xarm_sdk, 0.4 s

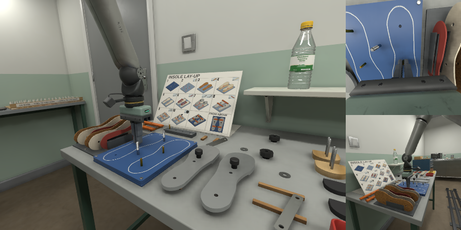R 516 18 20, 0 -1 -100, 0 100 -1, 4. Base. Camera 171 -399 222, 78 59 -22, 59 -80 -3
arm.set_servo_cartesian([516.0, 17.8, 20.1, -179.6, 0.3, -179.9])
arm.set_gripper_position(34)
base.move(0.0, 0.0, 0.0)

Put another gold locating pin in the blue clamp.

arm.set_servo_cartesian([515.7, 16.8, 20.1, -179.8, 0.2, -179.9])
arm.set_gripper_position(158)
